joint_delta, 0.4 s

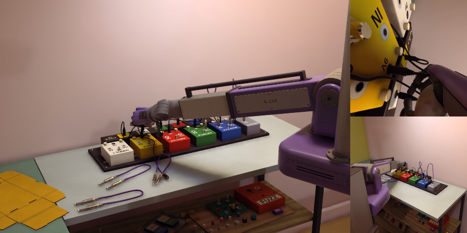R joints -6 75 189 -53 -20 -3, 876 15 83, 47 -64 -61, 83 55 7, 0, tips 17 36 105, 20 56 103, 7 33 70, -8 28 64, -17 31 56. Torso joints 704. Base. Camera -451 1340 797, 61 -71 -34, -76 -65 -2

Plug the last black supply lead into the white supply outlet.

R500498501496501504500t504523483i503482486m500500500r500500499l501500501 B500500500
